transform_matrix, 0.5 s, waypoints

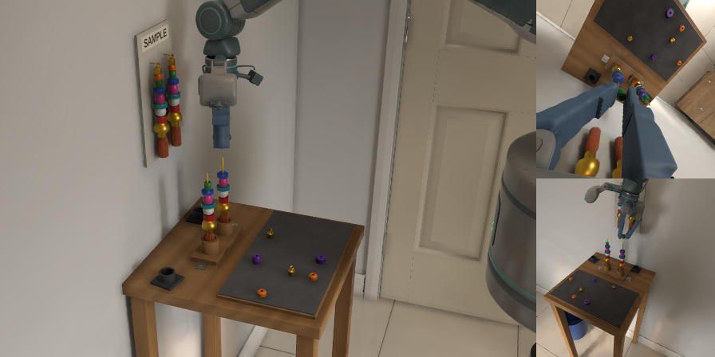R 717 126 1033, -7 12 -99, -54 83 14, 14. Base. Camera -44 1178 1609, 47 -76 -45, -85 -53 1
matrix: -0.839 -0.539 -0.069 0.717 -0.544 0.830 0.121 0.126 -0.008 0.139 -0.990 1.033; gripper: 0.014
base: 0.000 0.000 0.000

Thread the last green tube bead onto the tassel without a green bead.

matrix: -0.839 -0.540 -0.070 0.717 -0.544 0.830 0.121 0.128 -0.008 0.139 -0.990 1.015; gripper: 0.009
